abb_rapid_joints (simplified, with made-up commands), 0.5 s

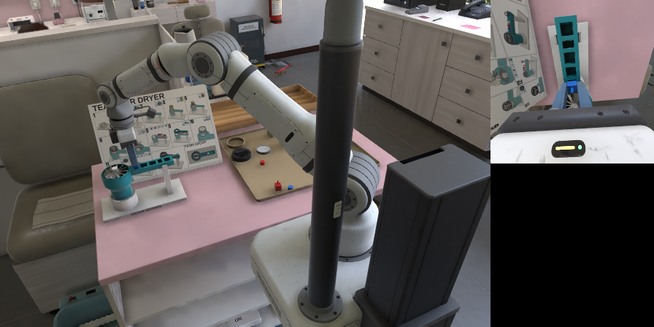R joints -39 47 70 0 64 131, 572 420 164, -1 -1 -100, -100 2 1, 19. Torso joints 562. Base. Camera -456 427 771, 78 -28 -56, -38 -92 -6
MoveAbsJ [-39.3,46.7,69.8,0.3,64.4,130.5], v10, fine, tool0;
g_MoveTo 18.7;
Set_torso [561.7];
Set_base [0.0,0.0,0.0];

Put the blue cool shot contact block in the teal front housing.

MoveAbsJ [-39.2,47.3,70.9,0.6,62.2,130.3], v30, fine, tool0;
g_MoveTo 0.3;
